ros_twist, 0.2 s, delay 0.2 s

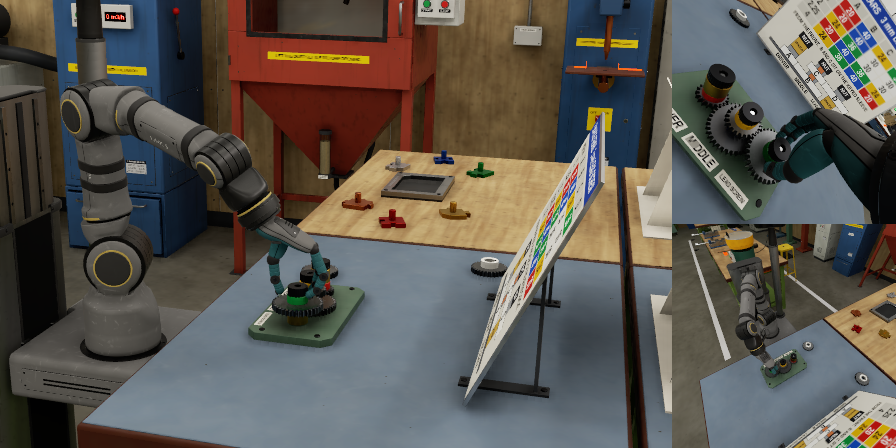R 421 -138 67, -3 0 -100, 99 16 -3, 33, tips 13 17 104, 20 62 105, 6 62 105. Base. Camera 818 -1370 558, -25 92 -29, 96 27 1

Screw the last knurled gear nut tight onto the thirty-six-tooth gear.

twist: {linear: {x: 0.003, y: -0.001, z: 0.003}, angular: {x: 0.00, y: 0.00, z: 2.18}}
gripper: {position: 0.030}
thumb: {thumb_x: -0.006, thumb_y: 0.022, thumb_z: 0.000}
index: {index_x: -0.004, index_y: 0.008, index_z: 0.000}
middle: {middle_x: -0.002, middle_y: 0.005, middle_z: 0.001}
cmd_vel: {linear: {x: 0.000, y: 0.000}, angular: {z: 0.00}}
